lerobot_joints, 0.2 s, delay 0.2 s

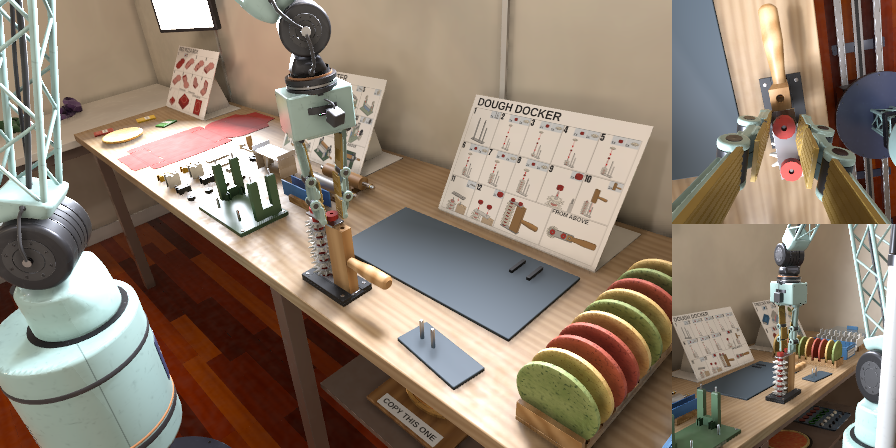R joints 32 13 125 -1 42 -103, 489 -288 198, 0 -1 -100, -95 30 0, 31. Torso joints 88. Camera -23 -1017 672, 50 71 -50, 76 -63 -13
{"j1.pos": 31.8, "j2.pos": 13.5, "j3.pos": 124.8, "j4.pos": -0.7, "j5.pos": 41.7, "j6.pos": -103.5, "grip.pos": 18, "t1.pos": 88.0}

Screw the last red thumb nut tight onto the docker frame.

{"j1.pos": 31.7, "j2.pos": 13.5, "j3.pos": 124.8, "j4.pos": -1.0, "j5.pos": 41.9, "j6.pos": -128.0, "grip.pos": 18, "t1.pos": 88.0}
